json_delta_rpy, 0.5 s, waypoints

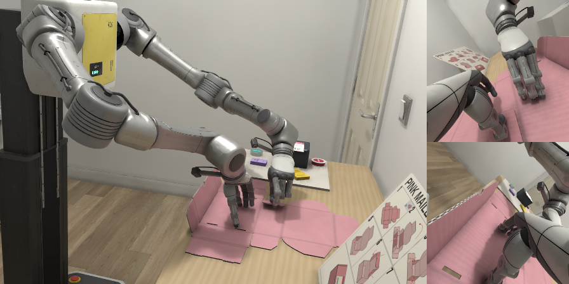R 614 -141 15, 21 2 -98, 3 100 3, 104, tips 9 -11 132, 25 115 134, 6 113 135, -11 113 131. L 703 -76 30, 0 -26 -97, -21 95 -25, 29, tips 14 -19 122, 17 -81 124, 7 -47 80, -11 -44 71. Base. Camera 753 -1254 559, -19 94 -30, 97 23 9

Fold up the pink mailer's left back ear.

{"right": {"position": {"x": -1.2, "y": -1.7, "z": -13.2}, "rotation": {"roll": -1.3, "pitch": 1.0, "yaw": -0.1}, "grip": 0.91, "thumb": {"thumb_x": 1.0, "thumb_y": 5.2, "thumb_z": 1.3}, "index": {"index_x": 0.9, "index_y": 2.9, "index_z": -2.0}, "middle": {"middle_x": 0.9, "middle_y": -0.3, "middle_z": 2.0}, "ring": {"ring_x": 0.1, "ring_y": 0.7, "ring_z": 0.0}}, "left": {"position": {"x": 0.5, "y": 41.1, "z": 30.8}, "rotation": {"roll": -0.1, "pitch": 0.1, "yaw": 0.0}, "grip": 0.27, "thumb": {"thumb_x": 0.0, "thumb_y": -1.1, "thumb_z": -0.8}, "index": {"index_x": -0.1, "index_y": -0.3, "index_z": 0.8}, "middle": {"middle_x": 0.0, "middle_y": 0.0, "middle_z": 0.1}, "ring": {"ring_x": 0.7, "ring_y": 0.0, "ring_z": 0.1}}, "base": {"forward": -0.1, "left": -0.1, "turn_left": 0.0}}
